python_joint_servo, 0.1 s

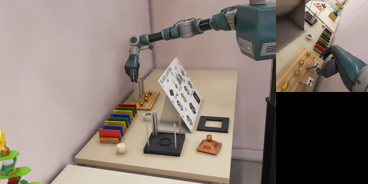R joints 65 58 -70 48 119 -76 -89, 571 -429 159, 1 0 -100, 36 93 0, 38, tips 14 20 125, 24 73 125, 6 73 125, -10 40 66, -22 39 60. Torso joints 816. Base. Camera 676 1216 714, -6 -93 -36, -99 10 -9
arm.servo_j([1.128, 1.014, -1.229, 0.836, 2.083, -1.319, -1.557])
arm.gripper.move(0.038)
arm.move_thumb(0.014, 0.020, 0.125)
arm.move_index(0.024, 0.073, 0.125)
arm.move_middle(0.006, 0.073, 0.125)
arm.move_ring(-0.010, 0.040, 0.066)
arm.move_little(-0.022, 0.039, 0.060)
torso.move(0.816)
base.move(0.000, 0.000, 0.000)

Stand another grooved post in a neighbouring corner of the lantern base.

arm.servo_j([1.122, 1.009, -1.228, 0.831, 2.083, -1.314, -1.562])
arm.move_thumb(0.015, 0.020, 0.124)
arm.move_index(0.024, 0.074, 0.125)
arm.move_ring(-0.010, 0.041, 0.065)
arm.move_little(-0.021, 0.039, 0.059)
